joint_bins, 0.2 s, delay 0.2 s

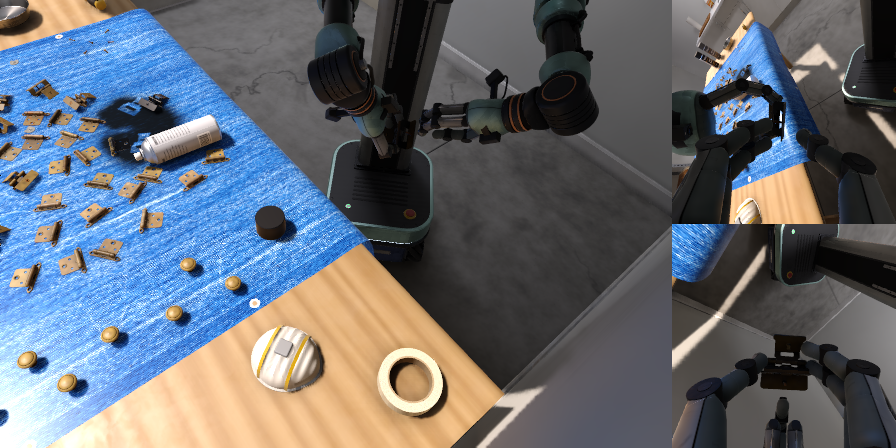R joints 51 -8 33 -154 105 10, 554 -44 999, -40 46 -79, -91 -10 40, 39, tips 0 -27 146, 12 27 147, -12 31 147. L joints 50 -5 35 44 -104 -73, 568 25 1036, -34 -69 -63, -29 72 -63, 25, tips 0 22 145, 12 -20 147, -12 -20 147. Torso joints 878. Camera 1220 -107 1598, -59 -3 -81, -12 99 5

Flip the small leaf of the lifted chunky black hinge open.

128 128 128 128 128 128 49 128 128 128 128 128 128 128 128 128 128 128 128 128 128 128 52 128 128 128 128 128 128 128 128 128 128
